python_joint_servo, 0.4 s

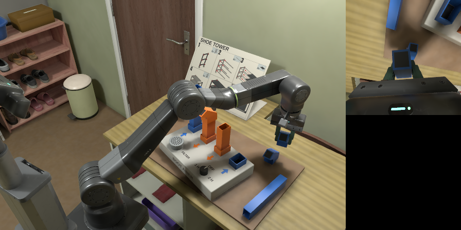R joints 40 58 26 0 95 135, 561 -503 142, 1 0 -100, -8 100 -1, 37. Torso joints 393. Base. Camera -361 -626 956, 65 44 -62, 53 -85 -5
arm.servo_j([0.695, 1.015, 0.460, -0.001, 1.657, 2.365])
arm.gripper.move(0.037)
torso.move(0.393)
base.move(0.000, 0.000, 0.000)

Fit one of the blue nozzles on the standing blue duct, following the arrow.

arm.servo_j([0.617, 0.853, 0.585, 0.001, 1.704, 1.788])
arm.gripper.move(0.027)
